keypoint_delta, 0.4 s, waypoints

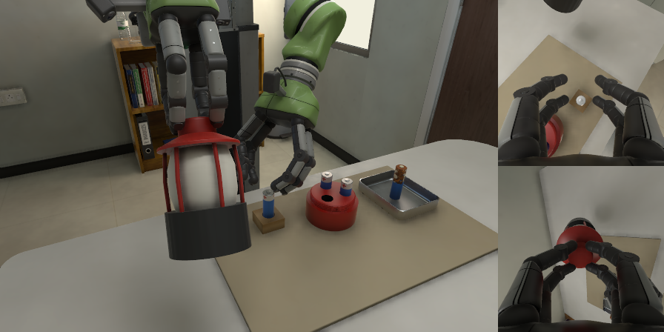R -59 134 334, 12 85 -52, -31 53 79, 10, tips 20 -12 144, 18 14 145, -18 14 145, -18 -16 145. L 18 272 432, -32 79 -52, -85 0 53, 39, tips 18 28 147, 18 -28 147, -18 -27 146, -18 27 146. Base. Camera 372, -1 50 87, 100 2 0

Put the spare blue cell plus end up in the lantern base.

R500500500497505508503494492t498520490i500467480m500467480r500536479 L501525501504500497496500502t500500500i500500500m500500500r500500500 B500500500
